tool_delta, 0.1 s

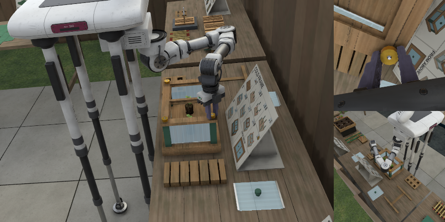R 91 869 1213, 0 100 -1, 82 0 58, 25. Base. Camera 1058, -6 56 82, 99 11 0

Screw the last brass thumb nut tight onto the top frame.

R500500499499500559475 B500500500
